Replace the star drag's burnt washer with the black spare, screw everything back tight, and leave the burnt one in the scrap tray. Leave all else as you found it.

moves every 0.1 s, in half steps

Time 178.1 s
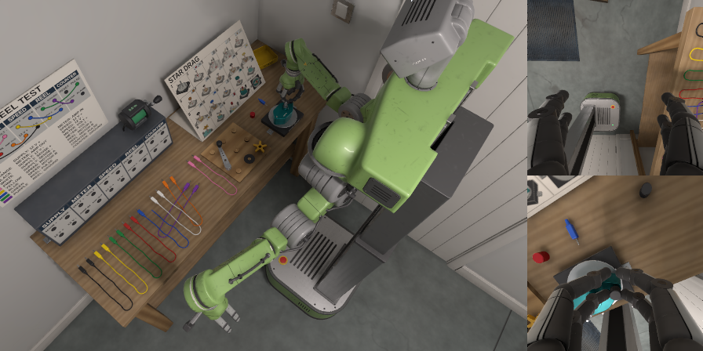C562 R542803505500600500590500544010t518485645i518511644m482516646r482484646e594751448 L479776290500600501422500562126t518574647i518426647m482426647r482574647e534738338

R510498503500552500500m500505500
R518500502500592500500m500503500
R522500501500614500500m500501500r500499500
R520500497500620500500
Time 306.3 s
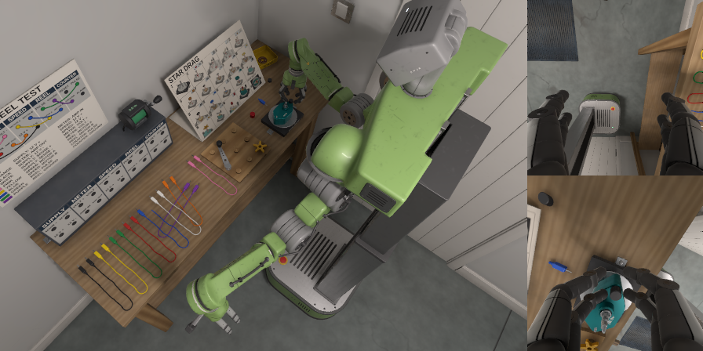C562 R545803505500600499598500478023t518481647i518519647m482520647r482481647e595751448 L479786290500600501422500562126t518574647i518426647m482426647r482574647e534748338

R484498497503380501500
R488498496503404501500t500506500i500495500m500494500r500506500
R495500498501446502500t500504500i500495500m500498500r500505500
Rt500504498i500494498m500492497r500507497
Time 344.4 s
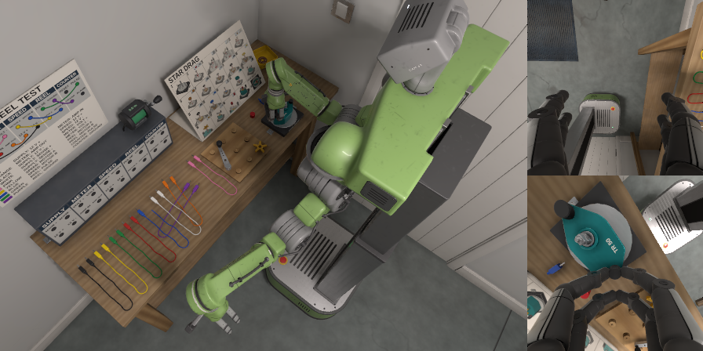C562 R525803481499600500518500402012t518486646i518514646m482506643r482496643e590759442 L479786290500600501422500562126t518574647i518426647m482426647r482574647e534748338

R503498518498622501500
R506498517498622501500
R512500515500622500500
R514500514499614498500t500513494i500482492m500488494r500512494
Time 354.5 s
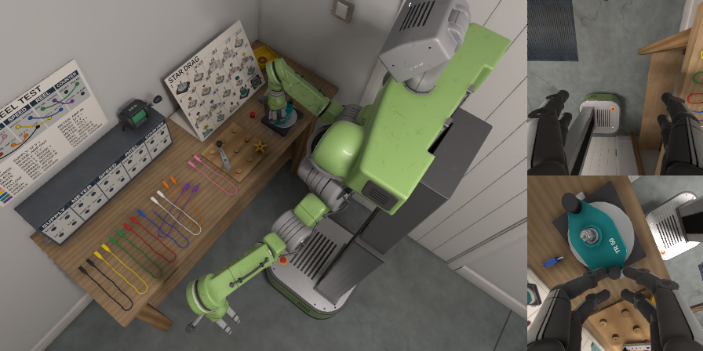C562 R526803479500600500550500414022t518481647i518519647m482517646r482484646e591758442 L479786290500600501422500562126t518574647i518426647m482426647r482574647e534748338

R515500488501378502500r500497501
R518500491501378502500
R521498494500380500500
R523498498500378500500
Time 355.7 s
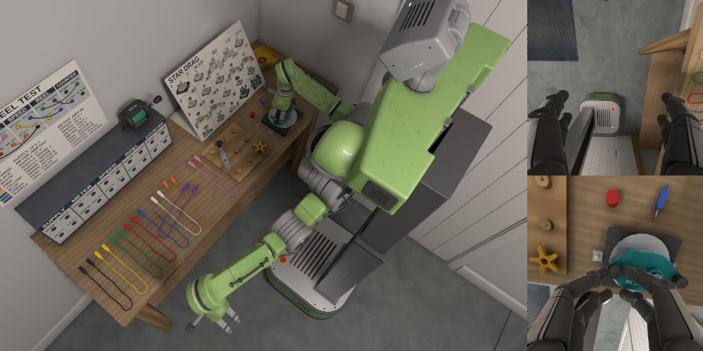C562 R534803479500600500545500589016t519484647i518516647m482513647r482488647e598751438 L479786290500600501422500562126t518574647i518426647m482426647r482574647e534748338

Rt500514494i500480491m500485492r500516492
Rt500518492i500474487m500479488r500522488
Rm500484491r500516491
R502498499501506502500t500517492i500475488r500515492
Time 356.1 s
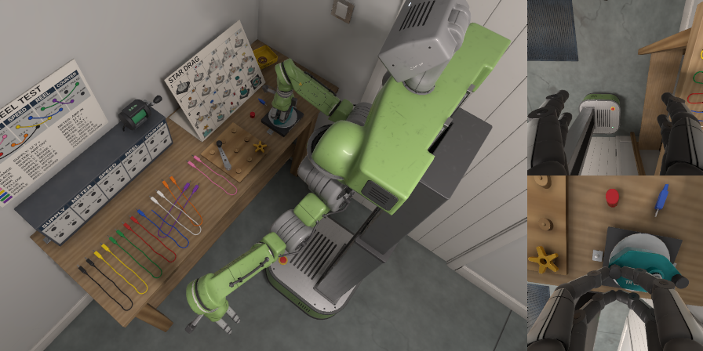C562 R534803479500600500545500589012t519487646i518514646m482506643r482496643e598751438 L479786290500600501422500562126t518574647i518426647m482426647r482574647e534748338

R499498498501518502500
R495498493500556500500
R492498490500596500500
R488498490498618501500
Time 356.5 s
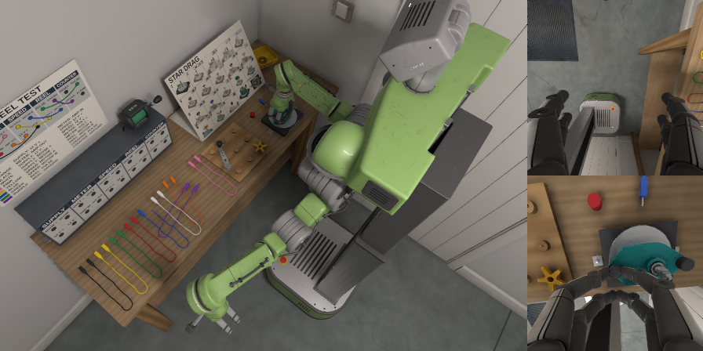C562 R532803478500600500576500565012t519487646i518514646m482506643r482496643e597753438 L479786290500600501422500562126t518574647i518426647m482426647r482574647e534748338

R485498493498622501500
R484498497500622500500
R485498501500622500500
R485498506500622500500
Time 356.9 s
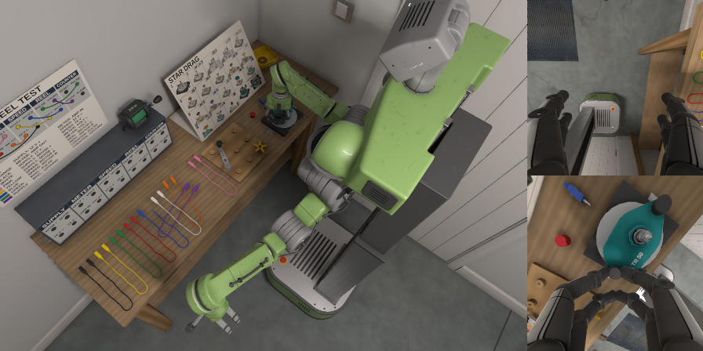C562 R529803477500600500599500483011t519486646i518514646m482506643r482496643e594756439 L479786290500600501422500562126t518574647i518426647m482426647r482574647e534748338

R486498507500622500500
R490498512500622500500
R492498514498622501500
R495498517498622501500
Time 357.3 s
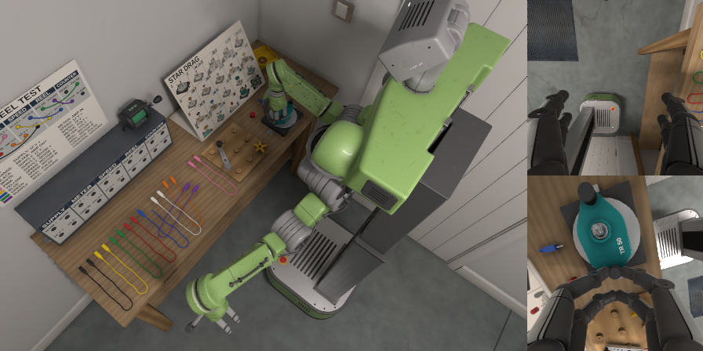C562 R525803479500600500549500413011t519486646i518514646m482506643r482496643e591758442 L479786290500600501422500562126t518574647i518426647m482426647r482574647e534748338

R500498517500622500500
R504498518500622500500
R506498517500622500500
R512498515500622500500
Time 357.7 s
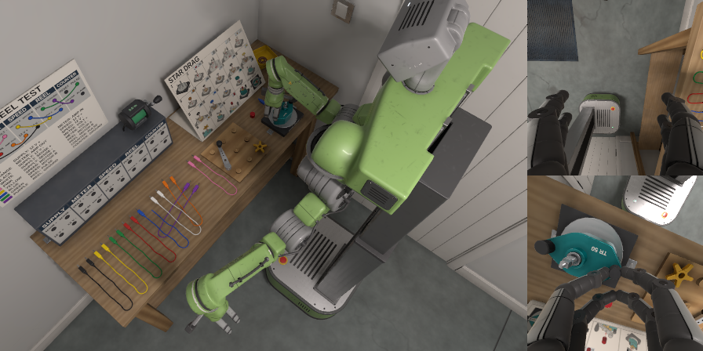C562 R525803483499600500474500404011t518486646i518514646m482506643r482496643e589760444 L479786290500600501422500562126t518574647i518426647m482426647r482574647e534748338

R513498512500614500500t500513495i500481492m500488495r500511495
R511498507498578501500t500504499i500493498m500496499r500504499
R507498502498538501500t500499500i500501500m500501500r500499500
R504500499499508498500t500499500i500501500
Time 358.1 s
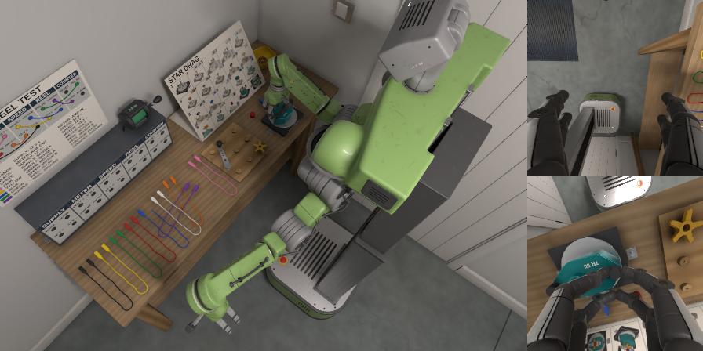C562 R527803485499600500418499443014t518485647i518515647m482507644r482495644e589762444 L479786290500600501422500562126t518574647i518426647m482426647r482574647e534748338

R501500497499484498500t500499499i500502499m500502499r500498499
R495498493500442500500t500498500i500502500m500502500r500498500
R491500488501402502500t500497500i500503500m500503500r500497500
R494500485501382502500t500497500
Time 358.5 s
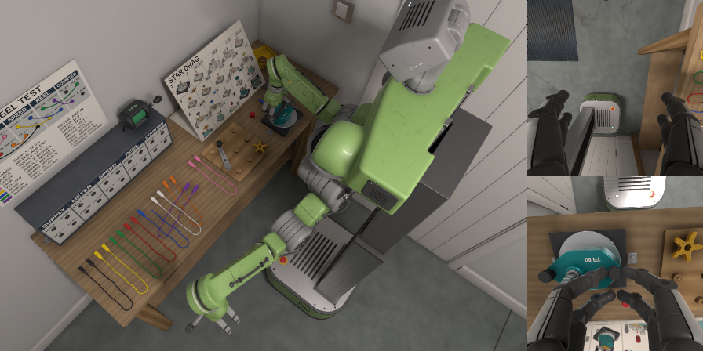C562 R526803484500600500445499416019t518482647i518517647m482510644r482492643e589761444 L479786290500600501422500562126t518574647i518426647m482426647r482574647e534748338

R498500484500378500500
R500498483500378500500m500505502r500493502
R504498482501380502500m500506502r500492503
R508500482501380502500m500507502r500492503
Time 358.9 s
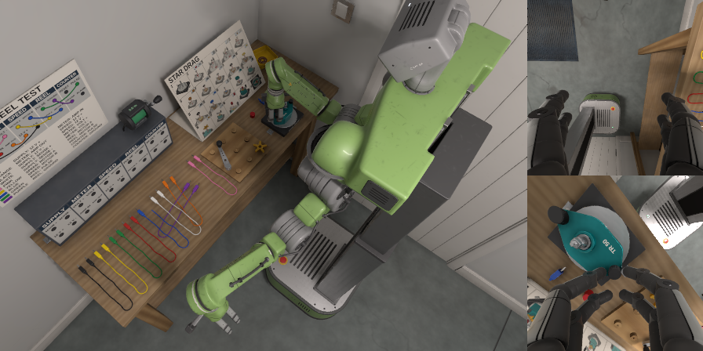C562 R525803480500600499530500405022t518481646i518519647m482514645r482487645e590759442 L479786290500600501422500562126t518574647i518426647m482426647r482574647e534748338

R513500484501378502500r500495502
R517498487502378499500m500503501r500497501
R518498491502378499500r500498500
R519500495500378500500
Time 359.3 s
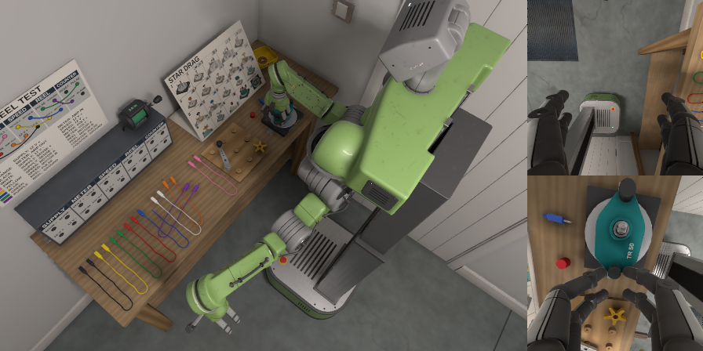C562 R527803477500600500588500453022t518481646i518519647m482519646r482482647e593756440 L479786290500600501422500562126t518574647i518426647m482426647r482574647e534748338

R521500499500378500500r500499500
R520498503501380502500
R519498506501380502500t500502500i500497500m500498500r500502500
R519500510500378500500t500505500i500495500m500496500r500505500
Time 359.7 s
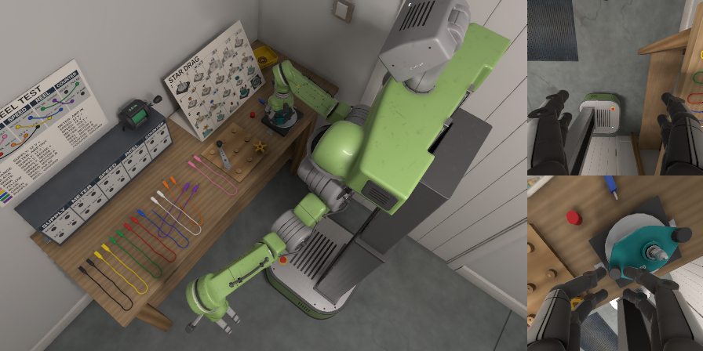C562 R531803478499600500588501548022t518481646i518519647m482519646r482481646e597754438 L479786290500600501422500562126t518574647i518426647m482426647r482574647e534748338

R517500511500384500500i500495500m500496500
R512500508500422500500t500505500i500495500m500496500r500505500
R506500504500464500500t501500500i500500499m500496500r500505500
R503500501500494500500t500501500i500497499m500499500r500501500
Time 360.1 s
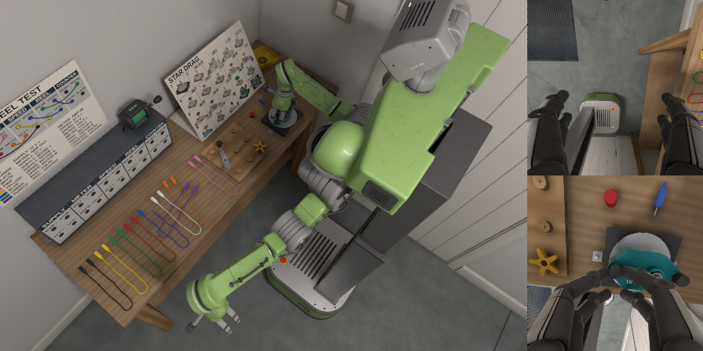C562 R534803479500600500546501589015t519485647i518516647m482514646r482487646e598751438 L479786290500600501422500562126t518574647i518426647m482426647r482574647e534748338

R499498498500514500500t500507497i500488495m500491496r500509496
R495498493500556500500t500514494i500479491m500483492r500516492
R491498488500598500500t500518492i500474488m500479489r500521489e494508502
R488498490500618500500m500485492r500515492e492508501
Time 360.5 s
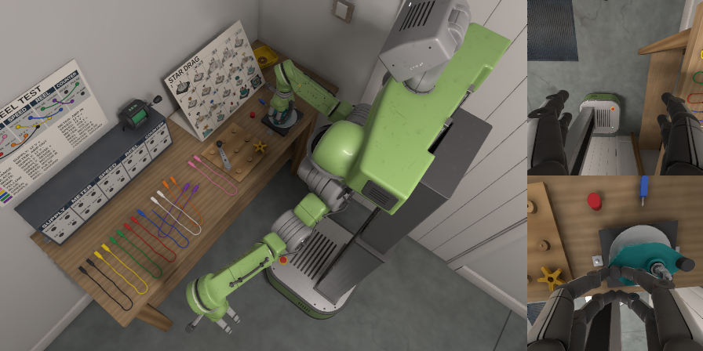C562 R532803478500600500576500565012t519486646i518514646m482506643r482495643e597753438 L479786290500600501422500562126t518574647i518426647m482426647r482574647e534748338

R485498493500622500500i500474488m500485493r500515493
R484498497500622500500i500475488r500515492
R483498500500622500500
R485498506500622500500
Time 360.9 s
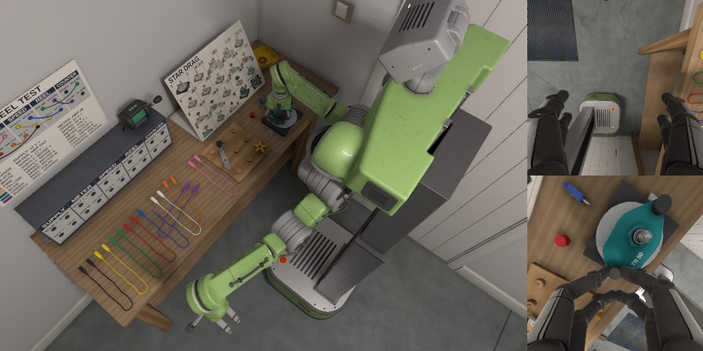C562 R529803477500600500598500483012t518486646i518514646m482506643r482495643e594755439 L479786290500600501422500562126t518574647i518426647m482426647r482574647e534748338

R486498509500622500500
R490498512500622500500
R492498514500622500500
R495498517500622500500
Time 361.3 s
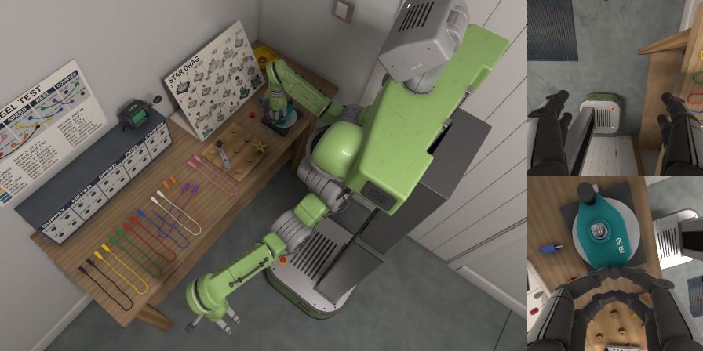C562 R526803479500600500558500419012t518486646i518514646m482506643r482495643e591758442 L479786290500600501422500562126t518574647i518426647m482426647r482574647e534748338

R500498517500622500500
R504498518500622500500
R506498517500622500500
R510498515500622500500
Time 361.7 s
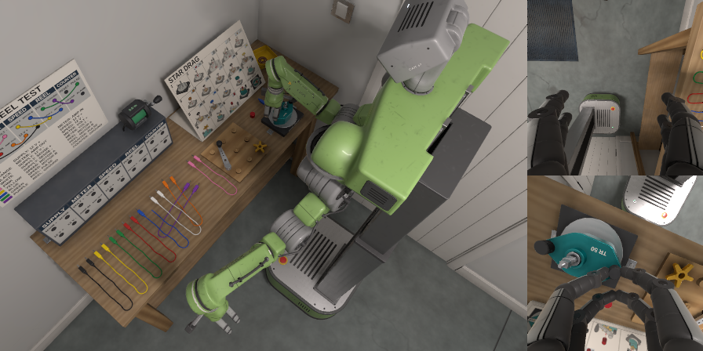C562 R525803483500600500463500407011t518486646i518514646m482506643r482495643e589760444 L479786290500600501422500562126t518574647i518426647m482426647r482574647e534748338

R514498514500614500500t500513495i500481492m500489495r500511495
R512498508500578500500t500505498i500493497m500496498r500504498
R508498504500536500500t500499500i500501500m500501500r500499500
R504500499500506500500t500499500m500501500r500499500
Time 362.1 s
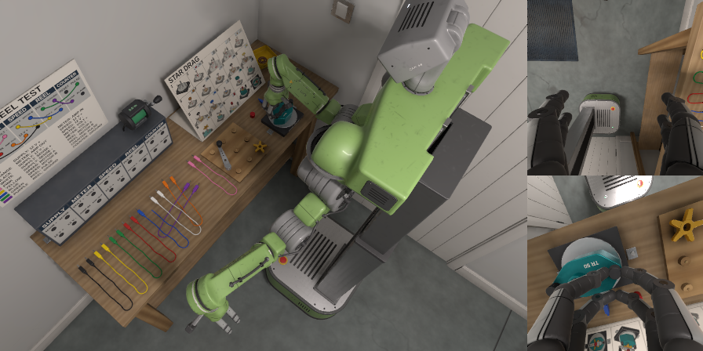C562 R527803485500600500418500443014t518485647i518515647m482507644r482494644e589762444 L479786290500600501422500562126t518574647i518426647m482426647r482574647e534748338

R501500497500484500500t500498500i500501500m500502500r500498500
R497500492500442500500t500498500i500502500m500502500r500498500
R493500488500402500500t500496500i500504500m500503500r500497500
R493498486500384500500t500497500m500503500
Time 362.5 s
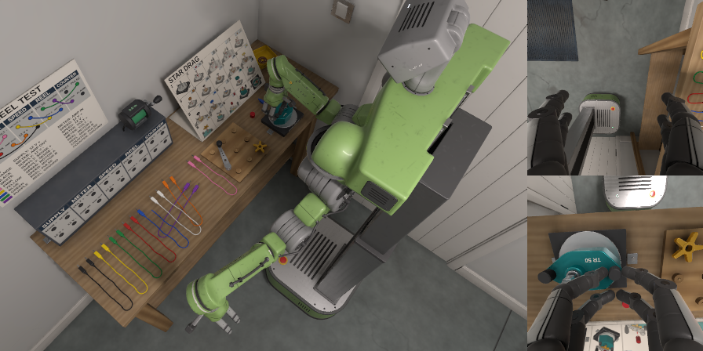C562 R526804484500600500437500423018t518483647i518517647m482509644r482492644e589761444 L479786290500600501422500562126t518574647i518426647m482426647r482574647e534748338

R496498482500380500500t500499500i500502500m500507502r500493502
R500498483501378502500m500507502r500492502
R506500481501378502500m500507502r500492502
R508500482500378500500
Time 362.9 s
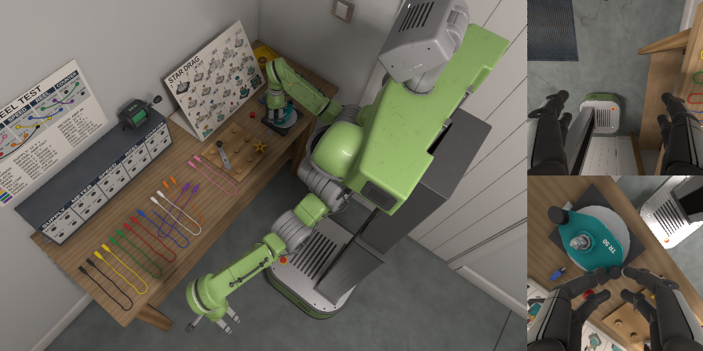C562 R525803480499600500530500405022t518481647i518520647m482516645r482484645e590759442 L479786290500600501422500562126t518574647i518426647m482426647r482574647e534748338

R512498485500378500500t500499500m500503501r500497501
R515498488500378500500r500498501
R518500491501378502500
R521500494501378502500
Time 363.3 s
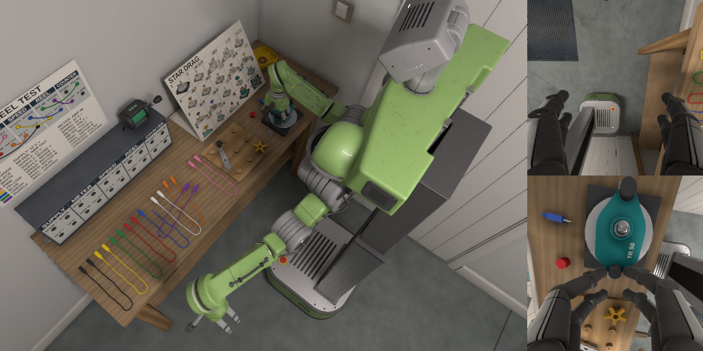C562 R528804477500600500593500463023t518480647i518520647m482519646r482481647e593756440 L479786290500600501422500562126t518574647i518426647m482426647r482574647e534748338

R523498498500378500500
R520498503500380500500m500501500
R520500508501380502500t500503500i500497500m500498500r500503500
R519500510501378502500t500505500i500494500m500496500r500505500
